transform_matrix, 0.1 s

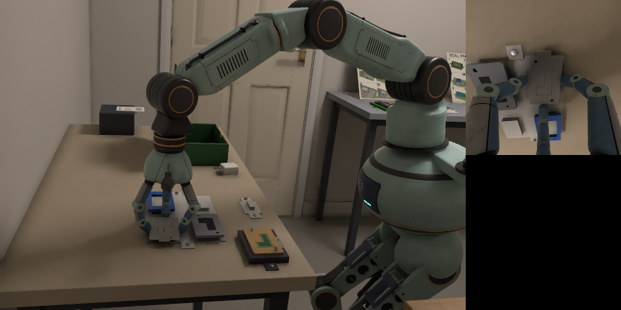R 570 313 22, 1 0 -100, 90 -44 1, 61, tips 0 -38 147, 34 20 147, -33 20 147. Camera 519 1129 439, -8 -95 -32, -100 6 8
matrix: 0.445 0.896 0.011 0.570 0.896 -0.445 -0.003 0.313 0.003 0.011 -1.000 0.022; gripper: 0.061; thumb: 0.000 -0.038 0.147; index: 0.034 0.020 0.147; middle: -0.033 0.020 0.147

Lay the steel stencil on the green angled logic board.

gripper: 0.047; thumb: 0.000 -0.033 0.147; index: 0.028 0.016 0.147; middle: -0.027 0.016 0.146
